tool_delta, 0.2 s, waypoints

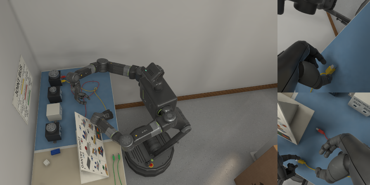R -352 1458 1026, 75 65 -12, -66 71 -25, 32, tips 15 23 124, 24 70 125, 6 70 125, -10 41 66, -21 39 60. L -204 1619 975, -23 86 45, -92 -3 -40, 16, tips 15 -25 125, 15 -68 126, 7 -44 74, -10 -40 66, -21 -39 60. Base. Camera 1652, 3 79 61, 100 -3 0

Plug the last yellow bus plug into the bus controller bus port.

R500500500499500500501t500500500m500500500r500500500l499501498 L505500513500500500499t500500500i500500500m500500499r500499499l500500499 B500500500
